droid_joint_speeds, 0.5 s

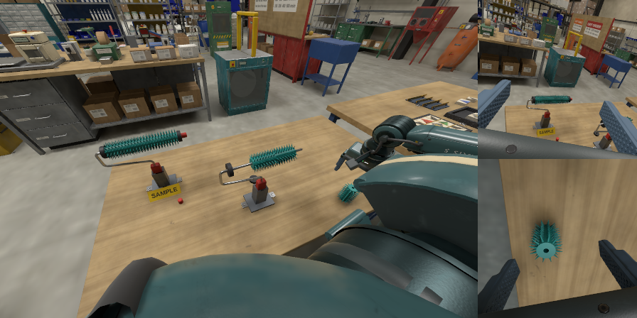R joints 83 121 -98 122 -105 73 -95, 215 -551 136, 8 -16 -98, 99 16 5, 98. L joints 11 65 87 132 -58 92 22, 206 340 563, 85 -52 -7, -51 -86 4, 110. Torso joints 404. Base. Head -29 44. Camera 101 -40 556, 63 -35 -69, -49 -87 0

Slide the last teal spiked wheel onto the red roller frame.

[-0.10, 0.00, -0.14, 0.08, -0.41, -0.12, 0.21, 0.11, 0.00, 0.00, 0.00, 0.00, 0.00, 0.00, 0.00, 0.00, 0.000, 0.000, 0.000, 0.000, 0.00, 0.00]
